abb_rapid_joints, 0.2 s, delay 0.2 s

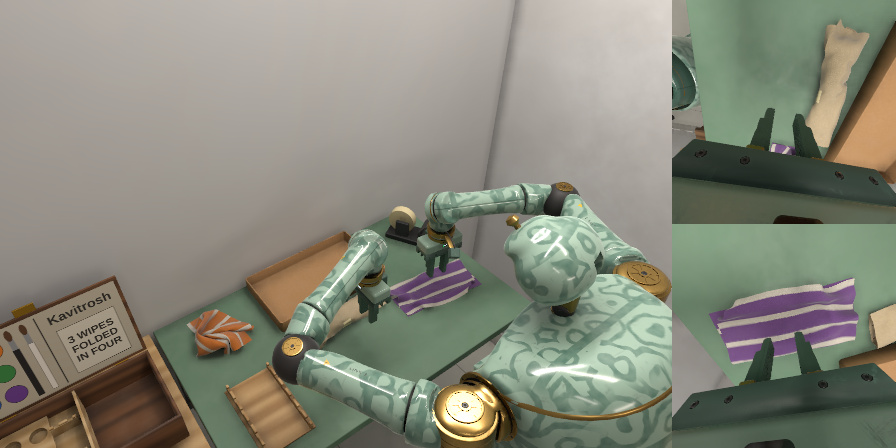R joints 104 31 -89 96 126 -111 109, 544 -130 71, 0 0 -100, 14 99 0, 30. L joints 102 32 -80 104 131 -122 21, 513 124 102, 0 -1 -100, 100 -3 0, 27. Torso joints 200. Base. Camera -165 651 1087, 64 -42 -64, -57 -82 -4
T_ROB_R: MoveAbsJ [104.1,31.2,-88.5,95.9,125.6,-110.9,108.8], vmax, fine, tool0;
T_ROB_R: g_MoveTo 30.3;
T_ROB_L: MoveAbsJ [101.5,32.5,-79.8,103.5,131.1,-121.7,21.0], vmax, fine, tool0;
T_ROB_L: g_MoveTo 27.1;
Set_torso [200.5];
Set_base [0.0,0.0,0.0];

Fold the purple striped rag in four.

T_ROB_R: MoveAbsJ [102.2,31.3,-88.5,95.7,123.2,-109.6,107.6], vmax, fine, tool0;
T_ROB_L: MoveAbsJ [101.5,32.4,-79.8,103.3,131.2,-121.8,20.9], vmax, fine, tool0;
